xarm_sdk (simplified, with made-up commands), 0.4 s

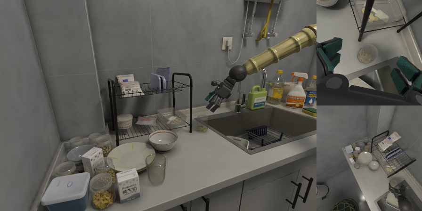R 808 -512 170, 57 14 -81, 35 -93 9, 112. Camera 572 384 469, 52 -79 -31, -84 -54 -4
arm.set_servo_cartesian([808.0, -512.0, 170.0, 173.6, -35.5, 24.2])
arm.set_gripper_position(850)

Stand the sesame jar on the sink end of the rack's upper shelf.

arm.set_servo_cartesian([819.7, -519.8, 127.9, 180.0, -36.1, 12.6])
